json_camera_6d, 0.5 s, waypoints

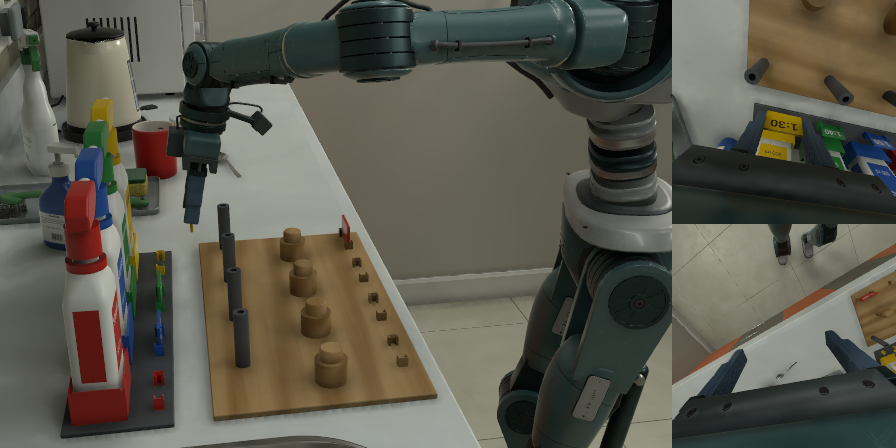R 77 -367 1539, 0 92 38, -13 38 -92, 110. L -207 -23 1289, -18 92 35, 17 38 -91, 49. Base. Camera 569, 0 -92 -38
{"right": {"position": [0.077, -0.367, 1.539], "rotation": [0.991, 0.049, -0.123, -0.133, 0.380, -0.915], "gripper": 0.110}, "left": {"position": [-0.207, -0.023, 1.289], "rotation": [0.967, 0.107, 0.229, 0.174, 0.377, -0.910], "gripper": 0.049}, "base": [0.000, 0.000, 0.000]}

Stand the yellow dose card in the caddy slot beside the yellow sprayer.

{"right": {"position": [0.077, -0.367, 1.539], "rotation": [0.991, 0.049, -0.123, -0.132, 0.380, -0.916], "gripper": 0.110}, "left": {"position": [-0.255, 0.015, 1.296], "rotation": [0.966, 0.115, 0.230, 0.171, 0.377, -0.910], "gripper": 0.039}, "base": [0.000, 0.000, 0.000]}
